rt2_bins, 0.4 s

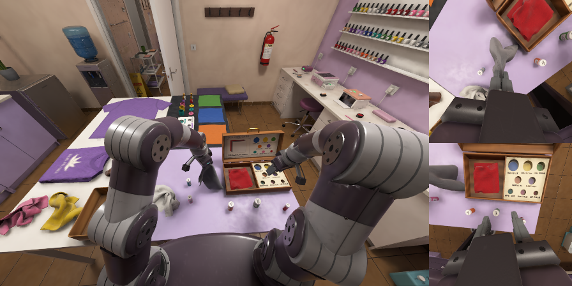R 375 -301 1082, 24 10 -97, 25 -97 -4, 47. L 447 13 1039, 17 -12 -98, -82 -57 -7, 6. Base. Camera 23 -6 1628, 70 -4 -71, -6 -100 0

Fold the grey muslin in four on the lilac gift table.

0 128 127 133 128 128 128 126 128 128 132 128 128 128 240 128 128 128
